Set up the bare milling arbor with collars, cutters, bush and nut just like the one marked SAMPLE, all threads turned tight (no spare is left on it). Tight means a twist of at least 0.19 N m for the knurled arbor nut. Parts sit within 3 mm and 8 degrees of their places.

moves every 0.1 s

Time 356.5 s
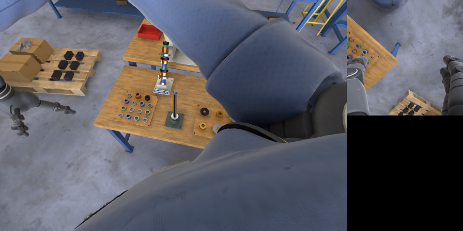C561 R370634322500600500412500452152t500408677i515590678m485590678e460519373 E471561

R500499499
B500503497
B499510488
B499520475
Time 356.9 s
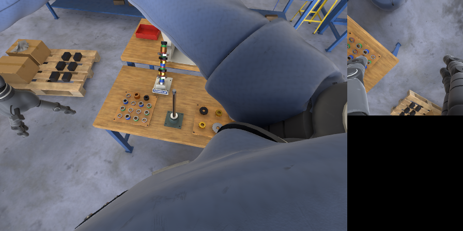C561 R369633322500600500412500452152t500408677i515590678m485590678e459519372 E471561

B499529464
B499538453
B498545444
B498552436
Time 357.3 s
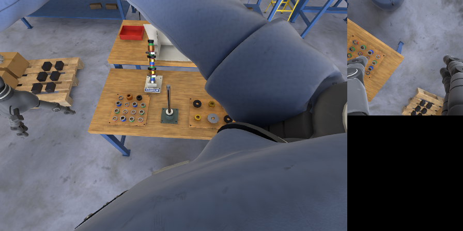C561 R369634322501600500412500452152t500408677i515590678m485590678e458519373 E471561

B499557430
B500559426
B500561424
B499561425
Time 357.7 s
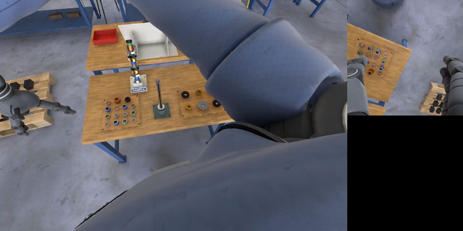C561 R370634323500600500412500452152t500408677i515590678m485590678e458519374 E471561

B499559428
B499555433
B499549439
B499543446
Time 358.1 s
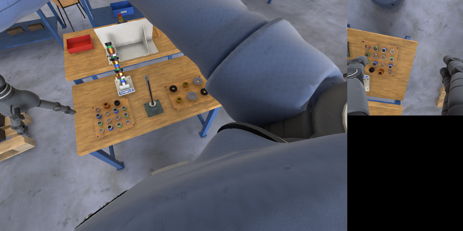C561 R370634323501600500412500452152t500408677i515590678m485590678e460519374 E471561

B498535457
B498527468
B499516480
B500507491
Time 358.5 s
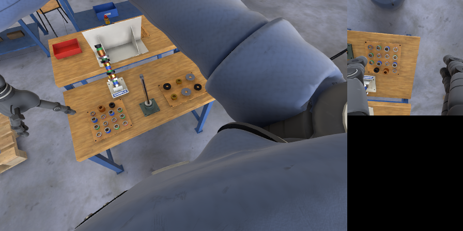C561 R370634323501600500412501452152t500408677i515590678m485590678e461519374 E471561

hold
hold
hold
hold
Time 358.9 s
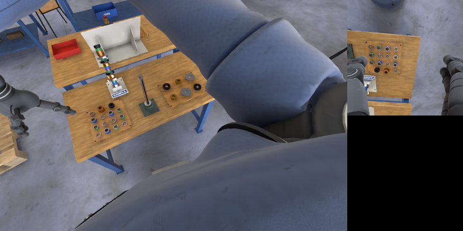C561 R370634322500600500412500452152t500408677i515590678m485590678e460519372 E471561

hold
E508496
E530486
E556475
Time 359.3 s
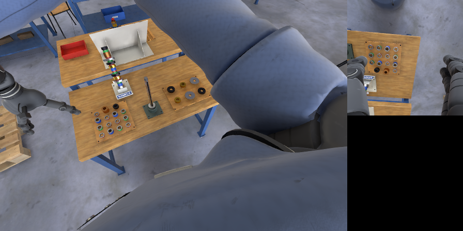C559 R376634331501600500409500458152t500408677i515590678m485590678e470520375 E475559

E570468
E562472
hold
hold
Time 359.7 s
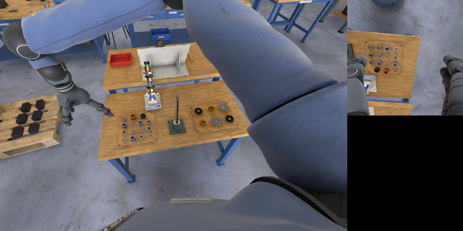C553 R402636354500600500402500480152t500408677i515590678m485590678e503521375 E488553

hold
hold
hold
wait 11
R501494501t500506500i500494500m500494500e502492499
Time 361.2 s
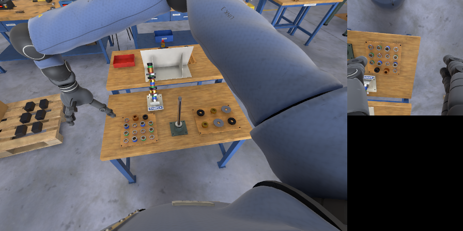C553 R404636356500600500402500482152t500408677i515590678m485590678e506521375 E489552

R504489504t500512500i500488500m500488500e504484498
R508488509t500511500i500489500m500489500e507478497
R511490514t500509499i500490499m500490499e510472496
R514493519t500507499i500490499m500490499e512475497
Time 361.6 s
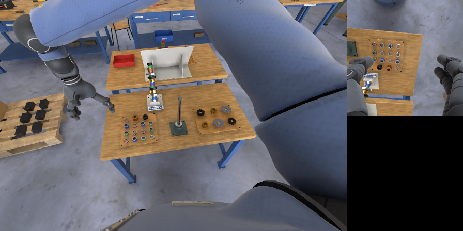C553 R408631362500600500402500482130t500422677i515575678m485575678e509511374 E489552

R517497523t500506500i500489500m500489500e516487502
R518503525t500506500i500488500m500488500
R517509524500499500500t500507500i500488500m500488500
R516514522500497500500t500508500i500488500m500488500
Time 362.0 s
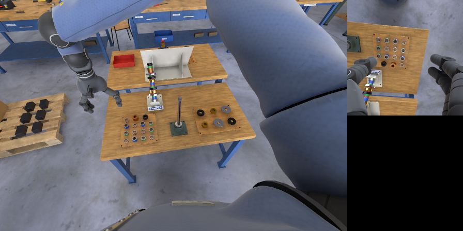C553 R416634373500600500402500481107t500431677i515560678m485560678e516508375 E489552

R515517519500496500500t500508500i500488500m500488500
R514520517500495500500t500508500i500488500m500488500
R512522516501495500500t500509500i500488495m500488495
R511524515501495500500t500509500i500488489m500488489
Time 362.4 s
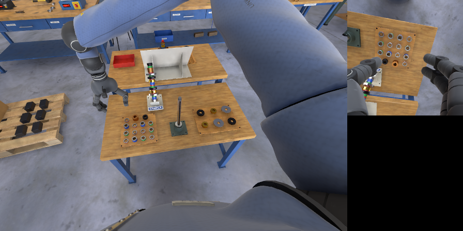C553 R422644381500600499404500474081t500441677i515545675m485545675e521514378 E489552

R510525514501495500500t500510500i500487483m500487483e507522507
R510525513501494500500t500509500i500490487m500490487
R510527511500494500500t500512493i500496493m500496493
R508527511500494500500t500512488i500498498m500498498
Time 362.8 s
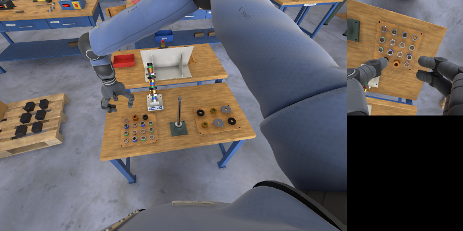C553 R427656387500600499406500465056t500455673i515533660m485533660e524522381 E489552

R507528510501494500500t500512484
R507528509501494500500t500510491i500498499m500498499e501517503
R507528509500494501500t500508501i500494498m500494498e499516502
R507528509501494501500t500498502i500500501m500500501e499516502
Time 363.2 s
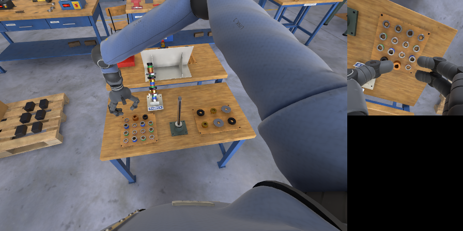C553 R431669392500600499410500456040t500467664i515530659m485530659e525529382 E489552

R507528508501493500500t500500497i500501500m500501500e501520503
R506528508501493500500t500503495i500497499m500497499e498520502
R506530508500494500500t500501496i500502500m500502500e497519501
R506529508500494500500
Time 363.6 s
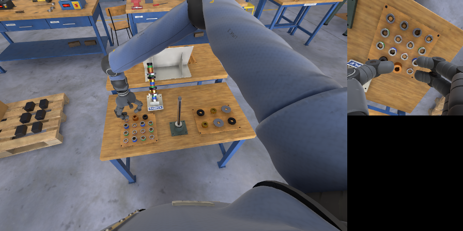C553 R434683396501600499415500447041t500467659i515530659m485530659e524536383 E489552

R506529508501494501500i500503501m500503501
R506528508501494501500
R506529508501494500500
R506529508501494500500
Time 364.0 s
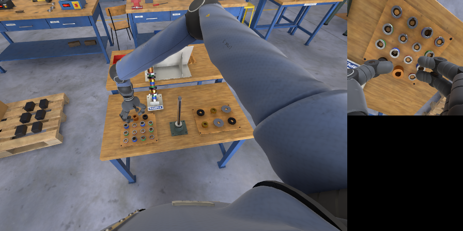C553 R437696400500600500421500439044t500466659i515532660m485532660e523545383 E489552

R506528509501495500500e494518499
R506528509500495500500
R505526509500495501500e502527500
R505524509501496501500e507534501
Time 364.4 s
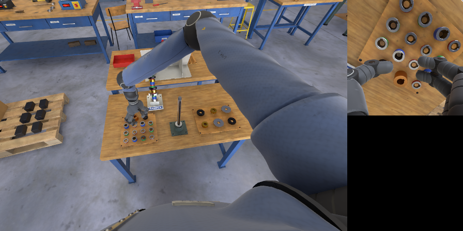C553 R440708404500600499425499434044t500466659i515532660m485532660e523554383 E489552

R506520509501497500500
R505515507501498500500
R503510505501499500500
R501505502
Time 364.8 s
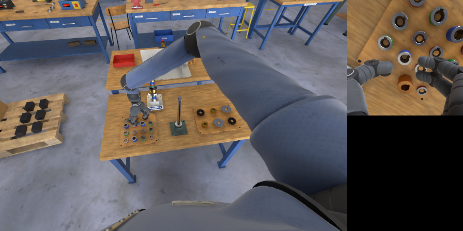C553 R442716408500600500427500431044t500466659i515532660m485532660e524561382 E489552

hold
hold
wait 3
R499498498
hold
